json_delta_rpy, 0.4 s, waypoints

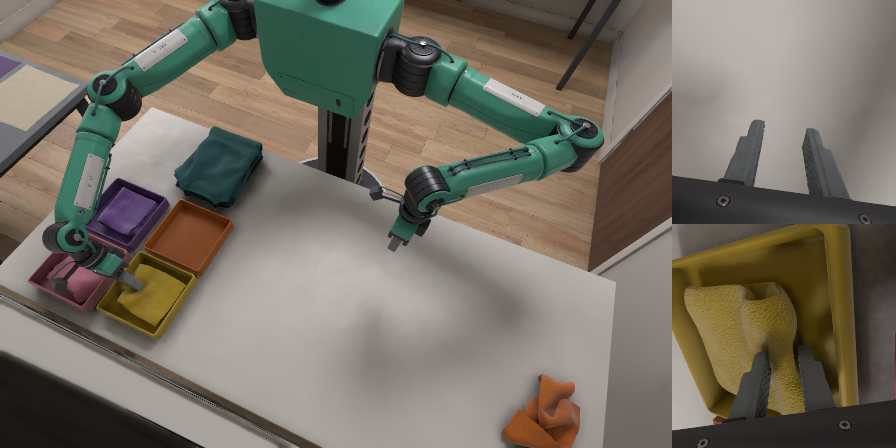R 775 -227 36, 0 49 -87, -1 -87 -49, 24. L 445 362 193, 8 -10 -99, -99 8 -9, 34. Base. Camera 935 379 1049, -47 -17 -86, -40 91 4

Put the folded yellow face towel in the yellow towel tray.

{"right": {"position": {"x": 0.4, "y": -3.6, "z": 6.9}, "rotation": {"roll": -1.7, "pitch": -0.1, "yaw": 0.0}}, "left": {"position": {"x": -0.3, "y": 0.2, "z": 0.3}}}
